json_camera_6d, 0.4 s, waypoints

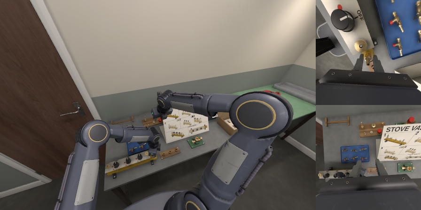R 9 82 674, -14 49 86, 94 -22 27, 42. L -27 345 744, 0 78 62, 14 -61 78, 28. Base. Head -20 39. Camera 797, 0 -78 -63
{"right": {"position": [0.009, 0.082, 0.674], "rotation": [-0.319, -0.844, 0.430, 0.938, -0.215, 0.273], "gripper": 0.042}, "left": {"position": [-0.027, 0.345, 0.744], "rotation": [-0.990, -0.087, 0.113, 0.143, -0.614, 0.776], "gripper": 0.028}, "base": [0.000, 0.000, 0.000], "head": [-0.348, 0.673]}

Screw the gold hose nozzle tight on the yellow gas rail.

{"right": {"position": [0.009, 0.082, 0.674], "rotation": [-0.319, -0.844, 0.430, 0.938, -0.216, 0.273], "gripper": 0.042}, "left": {"position": [-0.027, 0.344, 0.744], "rotation": [-0.999, 0.027, -0.030, -0.040, -0.619, 0.784], "gripper": 0.017}, "base": [0.000, 0.000, 0.000], "head": [-0.347, 0.673]}
